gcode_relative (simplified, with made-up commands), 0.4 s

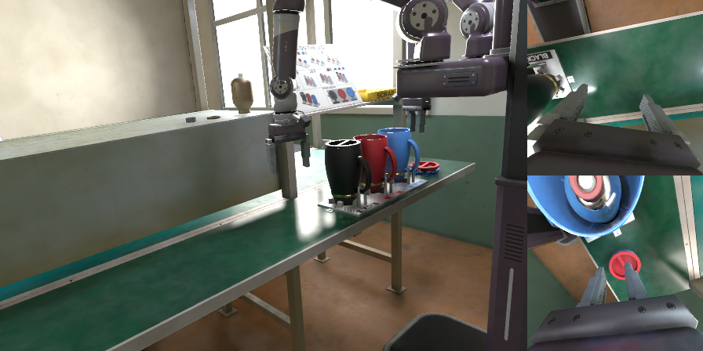R 324 -285 944, -1 1 -100, 97 -26 -1, 34. L 345 387 945, 0 0 -100, 34 94 0, 94. Base. Camera -418 1100 1197, 75 -61 -25, -64 -76 -9

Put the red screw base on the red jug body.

T1 G91 G1 X-2.9 Y-53.3 Z-69.7 A0.1 B0.0 C-3.7 S34.2
T2 G91 G1 X0.1 Y-0.3 Z0.1
